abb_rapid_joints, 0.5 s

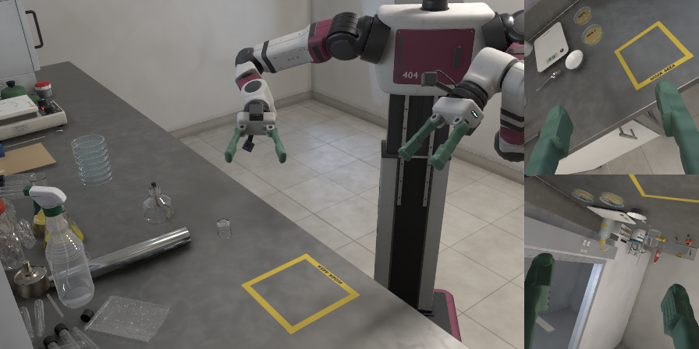R joints -28 71 126 -9 -17 71, 434 -383 1102, 94 16 -30, -18 98 -6, 100. L joints 50 -1 101 -151 97 -31, 530 -49 1161, 54 -58 -61, -82 -51 -25, 79. Torso joints 824. Camera 1416 -149 1597, -86 -19 -47, -19 98 -6
T_ROB_R: MoveAbsJ [-28.3,71.0,126.0,-9.2,-16.9,70.7], vmax, fine, tool0;
T_ROB_R: g_MoveTo 100.0;
T_ROB_L: MoveAbsJ [50.0,-1.4,100.6,-151.2,97.2,-31.3], vmax, fine, tool0;
T_ROB_L: g_MoveTo 79.5;
Set_torso [824.5];

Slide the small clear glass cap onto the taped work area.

T_ROB_R: MoveAbsJ [-32.4,78.7,134.2,6.4,-49.7,80.4], vmax, fine, tool0;
T_ROB_R: g_MoveTo 76.0;
T_ROB_L: MoveAbsJ [39.1,-3.0,113.7,-151.9,92.8,-14.2], vmax, fine, tool0;
T_ROB_L: g_MoveTo 75.9;
Set_torso [822.5];
